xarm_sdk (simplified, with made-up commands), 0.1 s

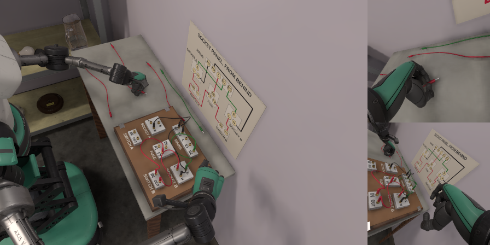R 565 -443 169, 22 22 -95, 68 67 31, 25, tips 16 19 107, 16 74 108, 6 44 74, -10 41 66, -22 39 59. L 600 94 -2, 5 -6 -100, -79 -61 -1, 0, tips 18 -37 105, 19 -54 107, 6 -44 67, -10 -40 60, -21 -39 54. Base. Camera 312 -644 900, 35 46 -82, 87 -48 10
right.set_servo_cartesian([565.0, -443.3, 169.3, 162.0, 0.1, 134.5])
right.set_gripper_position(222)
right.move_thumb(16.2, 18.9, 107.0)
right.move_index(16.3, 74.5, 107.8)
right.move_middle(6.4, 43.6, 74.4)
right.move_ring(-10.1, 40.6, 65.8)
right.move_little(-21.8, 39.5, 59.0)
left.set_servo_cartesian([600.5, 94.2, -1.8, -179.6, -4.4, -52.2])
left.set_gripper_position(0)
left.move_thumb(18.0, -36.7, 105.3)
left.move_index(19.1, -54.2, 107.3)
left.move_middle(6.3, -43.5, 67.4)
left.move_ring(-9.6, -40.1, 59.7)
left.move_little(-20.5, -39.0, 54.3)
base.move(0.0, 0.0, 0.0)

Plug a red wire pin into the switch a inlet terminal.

right.set_servo_cartesian([564.9, -443.3, 169.4, 162.0, 0.1, 134.5])
right.set_gripper_position(104)
right.move_thumb(17.2, 28.9, 106.0)
right.move_index(17.3, 63.5, 107.8)
right.move_middle(6.6, 43.9, 74.6)
right.move_ring(-10.1, 40.6, 65.1)
right.move_little(-21.3, 39.5, 58.6)
left.set_servo_cartesian([598.0, 89.3, 13.8, -178.4, -3.3, -54.3])
left.move_thumb(18.0, -41.7, 103.2)
left.move_index(19.9, -49.6, 104.8)
left.move_middle(6.3, -43.5, 64.4)
left.move_ring(-9.6, -41.1, 56.7)
left.move_little(-20.5, -40.0, 52.3)
base.move(-0.1, 0.2, 0.0)
